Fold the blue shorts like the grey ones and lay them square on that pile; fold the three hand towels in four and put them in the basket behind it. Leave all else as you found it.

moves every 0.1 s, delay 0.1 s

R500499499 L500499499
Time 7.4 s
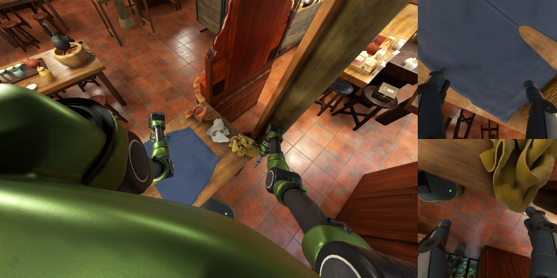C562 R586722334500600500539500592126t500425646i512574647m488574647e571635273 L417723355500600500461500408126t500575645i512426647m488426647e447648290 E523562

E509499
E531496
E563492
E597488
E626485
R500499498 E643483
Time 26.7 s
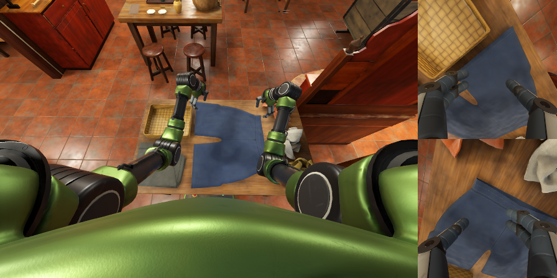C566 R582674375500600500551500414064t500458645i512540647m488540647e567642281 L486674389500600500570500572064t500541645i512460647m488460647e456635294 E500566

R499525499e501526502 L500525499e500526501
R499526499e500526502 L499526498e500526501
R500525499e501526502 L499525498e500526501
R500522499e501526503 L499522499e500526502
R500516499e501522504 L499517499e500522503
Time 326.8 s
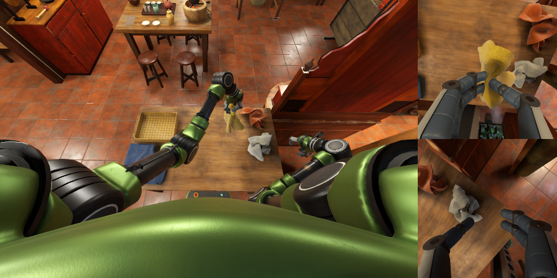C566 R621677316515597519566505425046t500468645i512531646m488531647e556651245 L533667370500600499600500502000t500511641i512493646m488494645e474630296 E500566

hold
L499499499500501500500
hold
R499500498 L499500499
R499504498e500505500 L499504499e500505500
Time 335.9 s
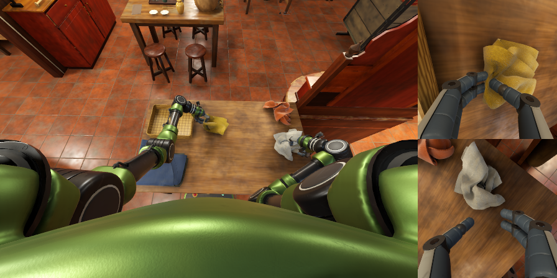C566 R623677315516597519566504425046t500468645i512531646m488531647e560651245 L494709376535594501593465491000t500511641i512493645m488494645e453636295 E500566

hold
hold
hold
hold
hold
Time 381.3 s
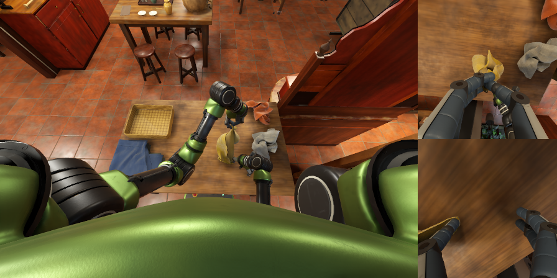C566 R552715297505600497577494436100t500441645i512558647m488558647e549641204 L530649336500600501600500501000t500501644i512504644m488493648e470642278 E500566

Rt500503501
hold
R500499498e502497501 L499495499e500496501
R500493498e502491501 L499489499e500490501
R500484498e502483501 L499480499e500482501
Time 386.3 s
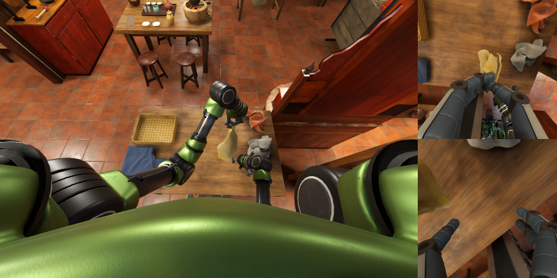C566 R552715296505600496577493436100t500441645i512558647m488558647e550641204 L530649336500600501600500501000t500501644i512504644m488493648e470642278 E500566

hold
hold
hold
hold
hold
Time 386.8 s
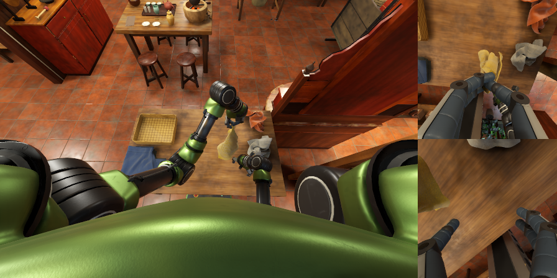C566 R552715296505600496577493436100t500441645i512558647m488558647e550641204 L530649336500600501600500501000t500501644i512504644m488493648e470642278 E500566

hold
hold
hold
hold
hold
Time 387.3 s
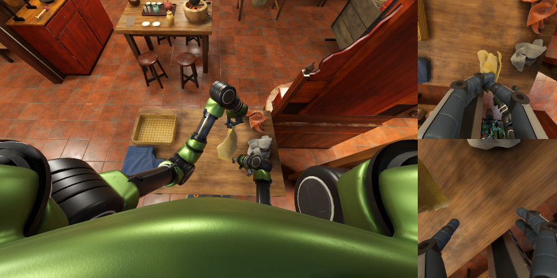C566 R552715296505600496577493436100t500441645i512558647m488558647e550641204 L530649336500600501600500501000t500501644i512504644m488493648e470642278 E500566

hold
hold
hold
hold
hold
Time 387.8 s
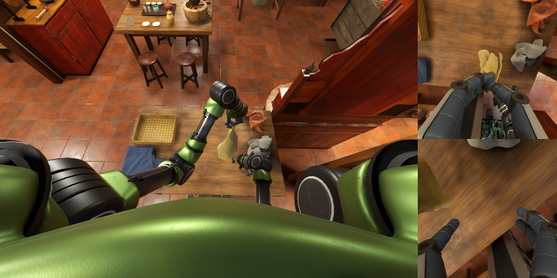C566 R552715296505600496577493436100t500441645i512558647m488558647e550641204 L530649336500600501600500501000t500501644i512504644m488493648e470642278 E500566

hold
hold
hold
hold
hold
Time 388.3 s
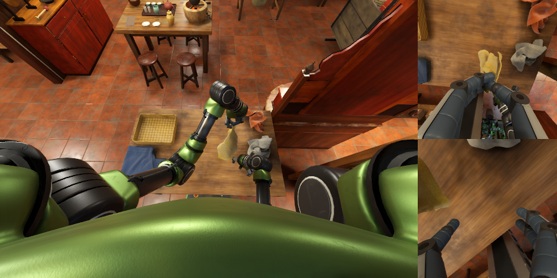C566 R552715296505600496577493436100t500441645i512558647m488558647e550641204 L530649336500600501600500501000t500501644i512504644m488493648e470642278 E500566

hold
hold
L501505500
L504513501
L508524502499500500500
L510532504
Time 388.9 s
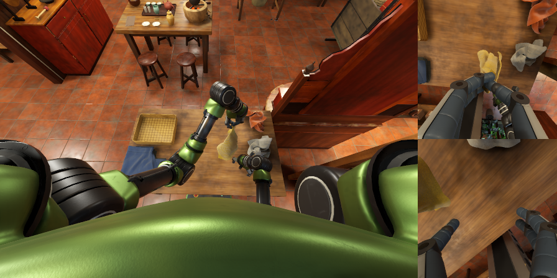C566 R552715296505600496577493436100t500441645i512558647m488558647e550641204 L531651336500600501600500501000t500501644i512504644m488493648e470642278 E500566

L509538505
L506540505500499500500
L497540505500498499500
L487537504500496499500
L476533503500493499500
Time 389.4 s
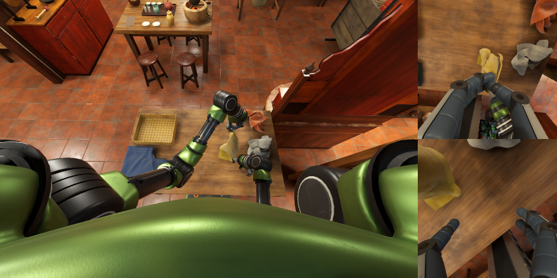C566 R552715296505600496577493436100t500441645i512558647m488558647e550641204 L534666339500600500600500502000t500501644i512504644m488493648e468643275 E500566

L469528502501490500500
L464524501501488500500
L462522501501488500500
L462522502500488500500
L463523501500488500500
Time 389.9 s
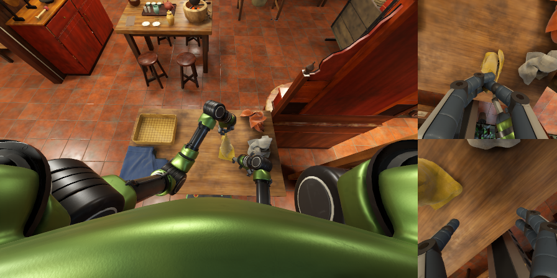C566 R552715296505600496577493436100t500441645i512558647m488558647e550641204 L521679340501600500599499516000t500501644i512504644m488493648e459648266 E500566

L465524501500489500500
L465525500500489500500
L466527501500489501500
L467528501500489501500
L468529501501489501500
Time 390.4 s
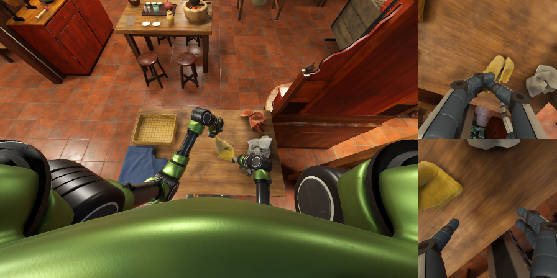C566 R552715297505600496577493436100t500441645i512558647m488558647e550641204 L506689341500600499595500532000t500501644i512504644m488493648e452650259 E500566

L469530500501490500500i500518488
L469530500501490500500
L470531500500489500500
L470531501500489500500
L472532501500489500500
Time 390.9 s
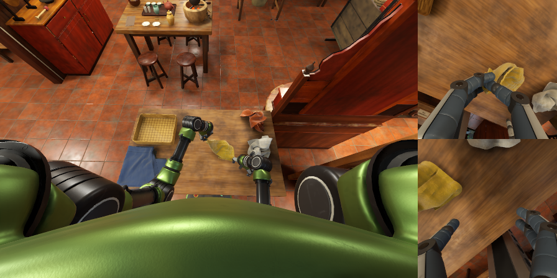C566 R552715297505600496577493436100t500441645i512558647m488558647e550641204 L494702342500600500589500546000t500501644i512504644m488494647e448651252 E500566

L473533501500490500500
L474534501500490501500
L475535501500490501500
L476535502501490501500
L480530501501491500500
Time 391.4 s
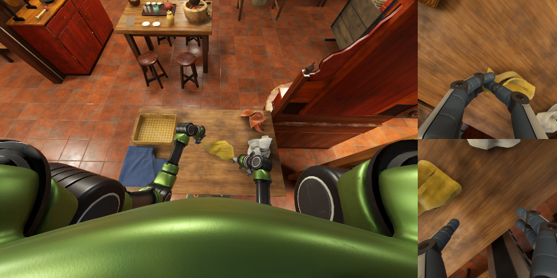C566 R552715297505600496577493436100t500441645i512558647m488558647e550641204 L484715343500600499582500557000t500500644i512504643m488494647e447651250 E500566

L484523501501493500500
L491514500
hold
hold
hold
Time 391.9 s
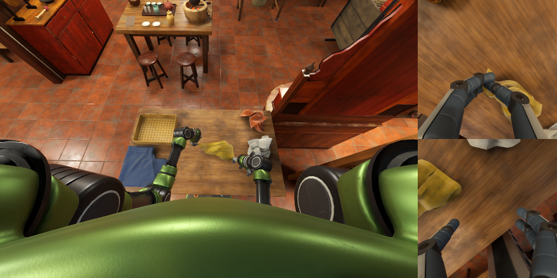C566 R552715297505600496577493436100t500441645i512558647m488558647e550641204 L478724343500600500576500565000t500500644i512504643m488494647e447651249 E500566

hold
L497492499
L494483500
L489470501
L486461501
L483455501499499500500
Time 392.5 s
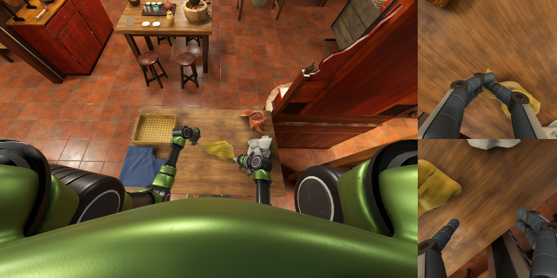C566 R552715297505600496577493436100t500441645i512558647m488558647e550641204 L476720344500600500576500564000t500500644i512504643m488494647e446651248 E500566

L481453502
L479453503
L476455503500499500500
L473457503500497500500
L470460503500496500500
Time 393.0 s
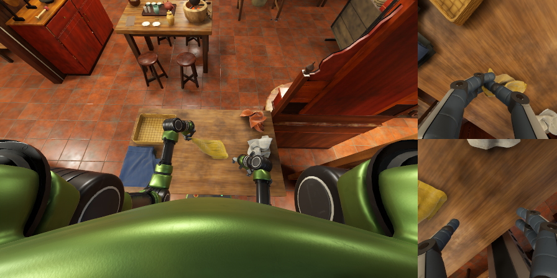C566 R552715297505600496577493436100t500441645i512558647m488558647e550641204 L469701345500600500576500565000t500500644i512504643m488494647e446651248 E500566

L466463504499495500500
L463467504499495501500
L459475504499494501500
L455484504500493501500
L453497504500493500500
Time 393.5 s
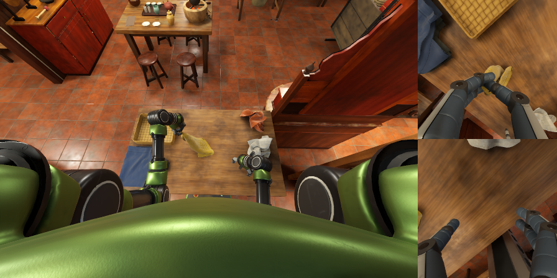C566 R552715297505600496577493436100t500441645i512558647m488558647e550641204 L455687346500600500571500570000t500500643i512504643m488494647e446651250 E500566

L454509503500493500500
L457521502500494500500
L461528501500494500500
L466535500500494501500
L470539500500494501500
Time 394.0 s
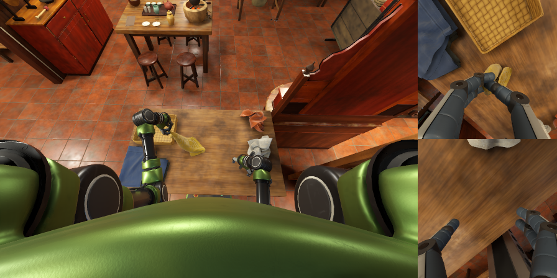C566 R552715297505600496577493436100t500441645i512558647m488558647e550641204 L436690348501600500565500576000t500500643i512504643m488494647e444651252 E500566

L474542499500494501500
L476542499501495500500
L481536499501496500500
L485529499501496500500
L491517499
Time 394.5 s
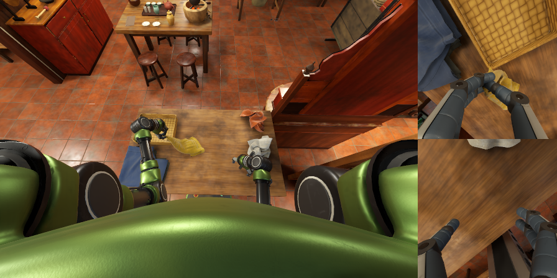C566 R552715297505600496577493436100t500441645i512558647m488558647e550641204 L425708348501600500558500581000t500500643i512504643m488494647e443651253 E500566

L496508499500499501500
hold
hold
hold
L505493498500501500500
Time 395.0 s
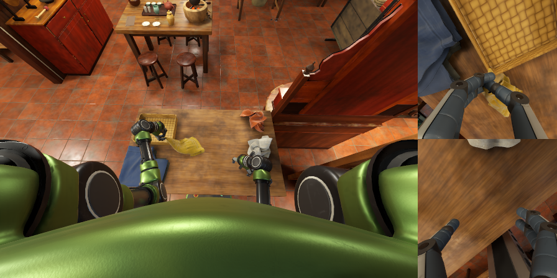C566 R552715297505600496577493436100t500441645i512558647m488558647e550641204 L423712348500600500557500582000t500500643i512504643m488494647e443651253 E500566

L511486498500503500500
L520475497500505500500
L526468497500507500500
L530463496500508500500
L532461496500509500500
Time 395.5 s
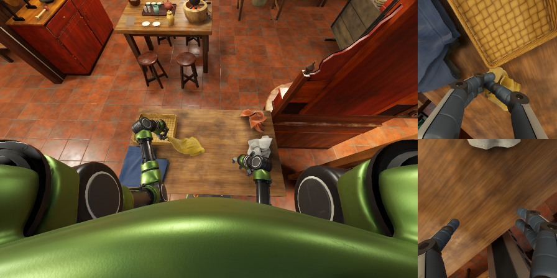C566 R552715297506600496577493436100t500441645i512558647m488558647e550641204 L428705348500600500561500579000t500500643i512504643m488494647e444651251 E500566

L533461496500509500500
L533461496500509499500
L533462496500509499500
L533463496500509499500
L535464496500509500500
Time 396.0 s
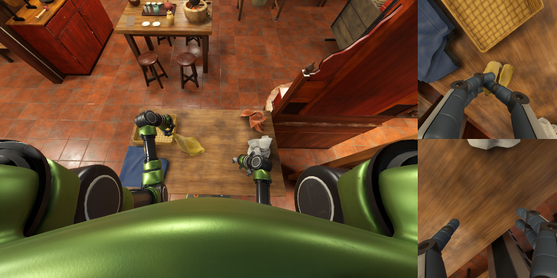C566 R552715297505600496577493436100t500441645i512558647m488558647e550642204 L441690347500600500570500571000t500500643i512505643m488494647e445651251 E500566

L536465495500509500500
L538466495500510500500
L538467495500510500500
L539468496499511499500
L540469496499511499500
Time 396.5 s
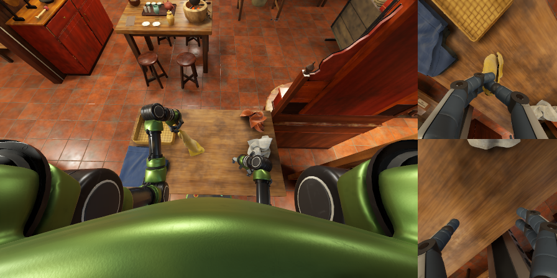C566 R552715297505600496577493436100t500441645i512558647m488558647e550641204 L456675345499600500579500561000t500500643i512505643m488494647e445651254 E500566

L541470495499511499500
L541470495500511500500
L541471495500510500500
L541471495500511500500
L542472495500511499500
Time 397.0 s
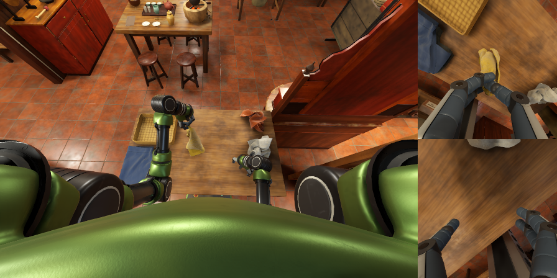C566 R552715297505600496577493436100t500441645i512558647m488558647e550641204 L475662344499600500588501547000t500500643i512505643m488494647e449649262 E500566

L542472495500511499500
L543473496500511499500
L543474496500511500500
L544475496500511500500
L544476496500511500500
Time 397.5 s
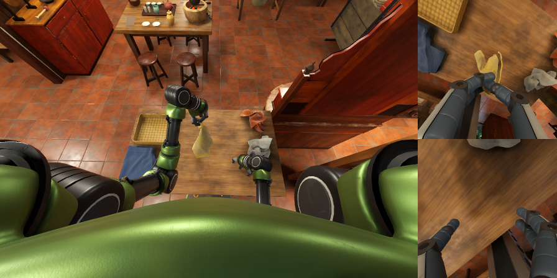C566 R552715297505600496577493436100t500441645i512558647m488558647e550641204 L492651342499600500595500532000t500500643i512505643m488494648e455647272 E500566

L544477496500511499500
L545478496500511499500
L545479496500512499500
L546480497500512500500
L546481497500512500500
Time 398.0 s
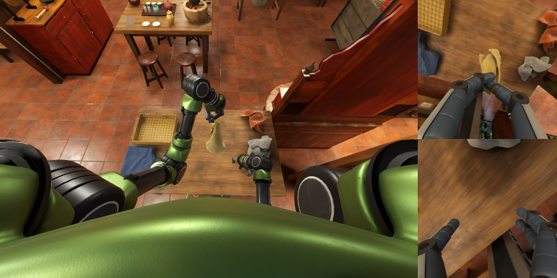C566 R552715296505600496577493436100t500441645i512558647m488558647e550641204 L509643341500600500598500519000t500500643i512505643m488494648e463643279 E500566

L547483498500511500500
L548486498500510499500
L547489498500509499500
L541492498500508499500
L532494498500506499500
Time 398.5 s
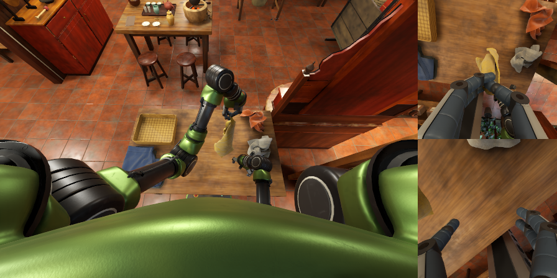C566 R552715296505600496577493436100t500441645i512558647m488558647e550641204 L528637341499600500600501503000t500500643i512505643m488493648e474637286 E500566

L519496499500504500500
hold
L501499499500501499500
hold
hold
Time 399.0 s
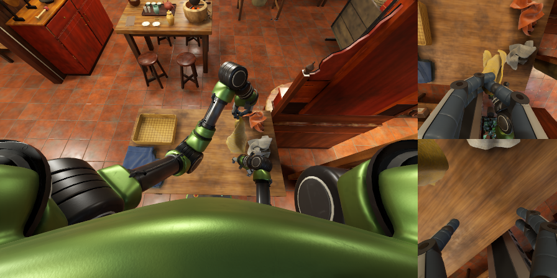C566 R552715296505600496577493436100t500441645i512558647m488558647e550641204 L537635341500600500600500497000t500500643i512505643m488493648e478634288 E500566

hold
hold
hold
hold
hold
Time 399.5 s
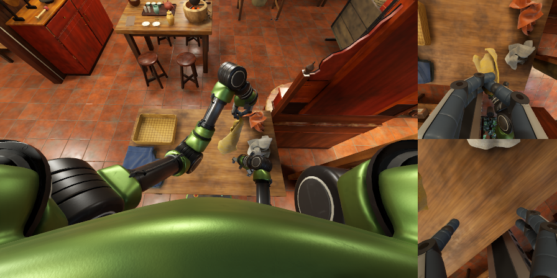C566 R552715296505600496577493436100t500441645i512558647m488558647e550641204 L537635341500600500600500497000t500500643i512505643m488493648e478634288 E500566

hold
hold
hold
hold
hold
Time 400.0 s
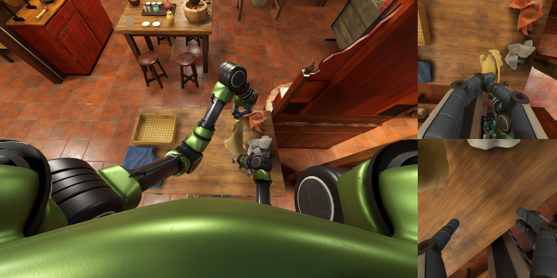C566 R552715296505600496577493436100t500441645i512558647m488558647e550641204 L537635341500600500600500497000t500500643i512505643m488493648e478634288 E500566

hold
hold
hold
hold
hold
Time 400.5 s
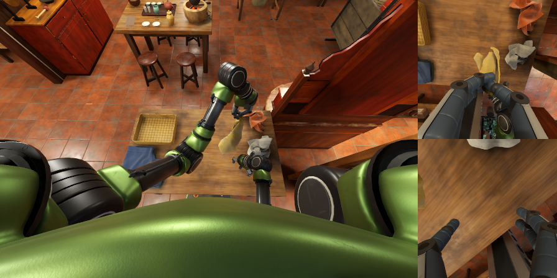C566 R552715296505600496577493436100t500441645i512558647m488558647e550641204 L537635341500600500600500497000t500500643i512505643m488493648e478634288 E500566

hold
hold
hold
hold
hold
